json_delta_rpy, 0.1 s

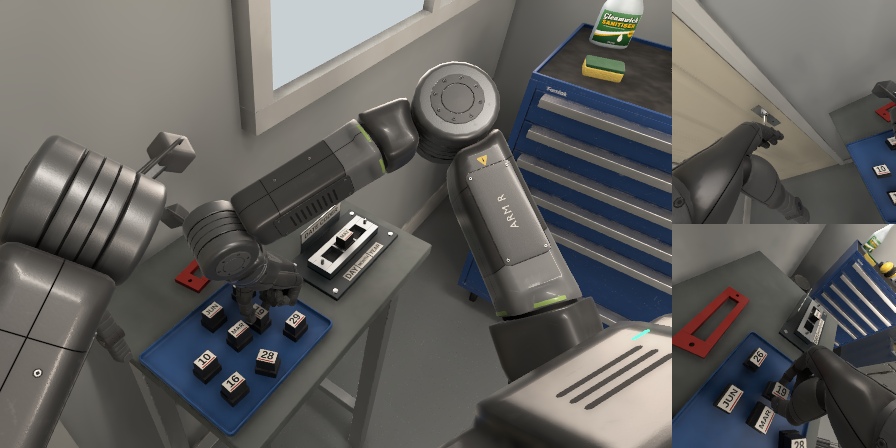R 460 -282 44, 4 18 -98, -23 -96 -19, 7, tips 15 30 124, 15 61 126, 6 43 71, -10 41 62, -21 40 56. L 518 -48 267, 0 0 -100, -100 0 0, 96, tips 15 12 123, 21 -106 124, 4 -106 125, -13 -107 122, -28 -104 102. Camera 211 113 662, 24 -69 -68, -92 -38 6

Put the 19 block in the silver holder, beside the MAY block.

{"right": {"position": {"x": -0.5, "y": -0.9, "z": 14.9}, "rotation": {"roll": 0.0, "pitch": -0.2, "yaw": 0.5}, "grip": 0.00, "middle": {"middle_x": 0.0, "middle_y": 0.1, "middle_z": -1.2}, "ring": {"ring_x": 0.0, "ring_y": 0.0, "ring_z": -1.3}}}
